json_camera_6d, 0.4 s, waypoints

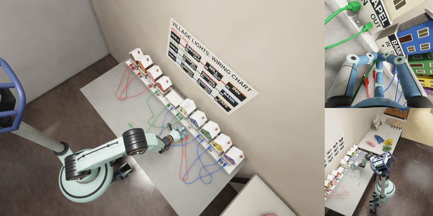R 156 155 1218, 67 -37 64, 74 35 -57, 3, tips 0 -12 144, 4 2 143, -11 8 145. Base. Camera 1247, 5 -35 -93
{"arm": {"position": [0.156, 0.155, 1.218], "rotation": [0.014, -0.858, -0.513, 0.743, 0.353, -0.569], "gripper": 0.003, "thumb": [0.000, -0.012, 0.144], "index": [0.004, 0.002, 0.143], "middle": [-0.011, 0.008, 0.145]}, "base": [0.000, 0.000, 0.000]}

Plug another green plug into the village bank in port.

{"arm": {"position": [0.164, 0.149, 1.222], "rotation": [0.009, -0.860, -0.510, 0.736, 0.351, -0.579], "gripper": 0.000, "thumb": [-0.001, 0.003, 0.135], "index": [0.005, 0.002, 0.143], "middle": [0.004, -0.011, 0.131]}, "base": [0.000, 0.000, 0.000]}
